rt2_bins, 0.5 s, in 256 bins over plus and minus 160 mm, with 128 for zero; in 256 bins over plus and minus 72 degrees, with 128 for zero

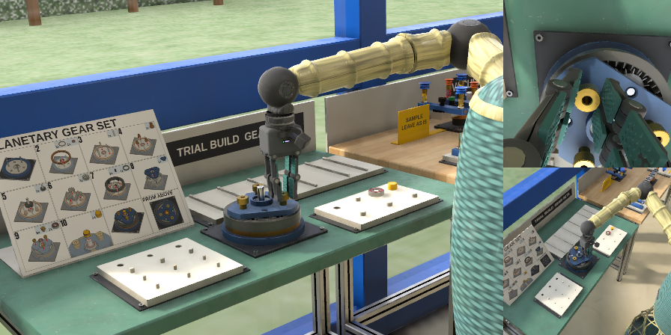R 680 -176 108, 1 0 -100, 49 87 0, 23. Camera -224 1076 615, 59 -75 -28, -79 -61 -6

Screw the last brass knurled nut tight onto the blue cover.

0 128 128 128 129 128 31 226
